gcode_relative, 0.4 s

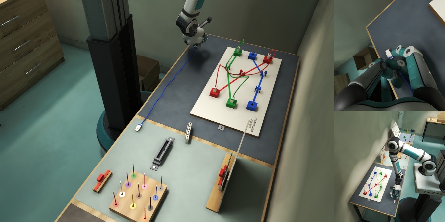R 328 109 837, 11 66 -74, -12 -73 -67, 19, tips 0 29 98, 22 -7 147, 6 -10 116, -5 -11 115, -22 -7 147. Base. Camera 511 -1080 1582, -19 65 -73, 96 28 -1

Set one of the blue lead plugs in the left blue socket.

G91 G1 X-5.3 Y7.9 Z-20.8 A0.0 B0.0 C0.0 S23.8
